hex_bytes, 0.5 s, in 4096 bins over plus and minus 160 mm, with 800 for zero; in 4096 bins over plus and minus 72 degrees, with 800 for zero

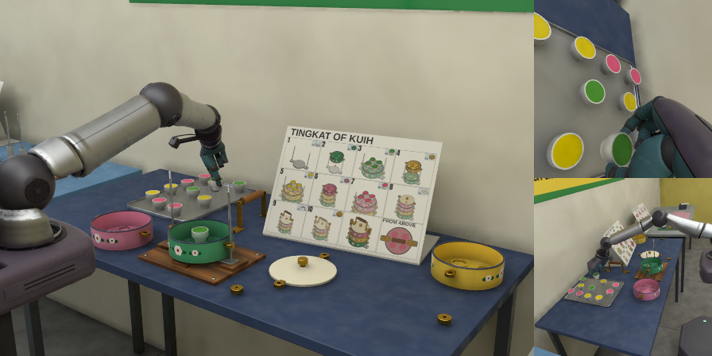R -156 584 1851, 28 96 1, -27 7 96, 22, tips 15 21 124, 15 73 125, 6 43 68, -10 40 60, -21 40 54. Base. Camera 659, 0 30 95, 100 1 0

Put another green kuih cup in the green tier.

8DF1586BD82680888AEB680080080080080080080080E7D47F58167E57FB8107E2800800800
